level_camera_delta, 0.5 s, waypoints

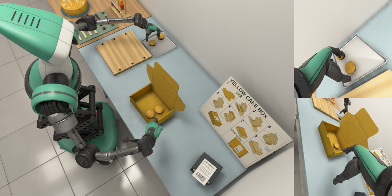R 25 1055 373, 17 98 11, 20 -14 97, 96, tips 15 -12 123, 23 104 125, 6 106 125, -10 40 66, -21 39 60. L 35 1135 1134, 0 100 0, -89 0 -46, 77, tips 15 -1 125, 24 -92 126, 6 -93 125, -9 -40 66, -21 -39 59. Base. Camera 1965, 0 88 48, 100 1 0

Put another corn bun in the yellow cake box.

R500500500t500500500i500502500m500500500r500500501l500500500 L499536500500500500492t500497500i500506500m500506500r500500500l500500500 B500501500
